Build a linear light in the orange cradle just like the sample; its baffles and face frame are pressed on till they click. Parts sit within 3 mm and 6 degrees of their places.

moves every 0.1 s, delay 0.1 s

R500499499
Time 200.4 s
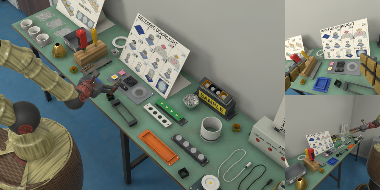C549 R455792541535534587583531454132e375683460

B503498500
B512494500
B524488500
R504500500 B533482500
B538479500
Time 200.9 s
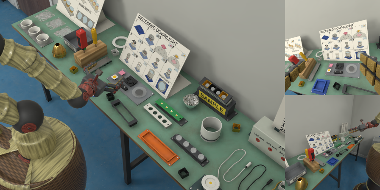C549 R460792544535534587583531454132e380683462

B539479500
B536481500
B528485500
B516492500
hold
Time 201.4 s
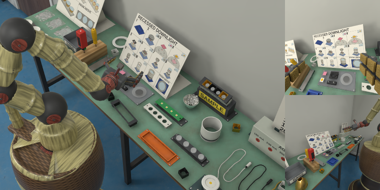C549 R480793553535535587583531454132e399683471

hold
hold
hold
hold
hold
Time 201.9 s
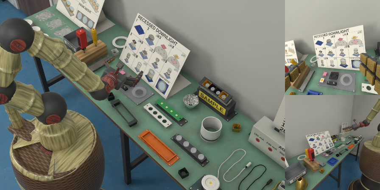C549 R479792553535534587583531454132e399683472

hold
R499498498
hold
hold
R500493500500499500460
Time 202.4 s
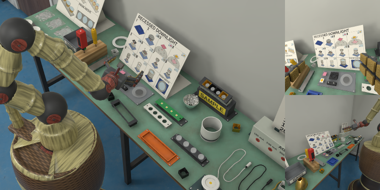C549 R479792553535534587583531454132e399683472

R499488501499498499460
R495488506498493495460
R491492512497488492500
R487496521495482489460
R483498527494476486460
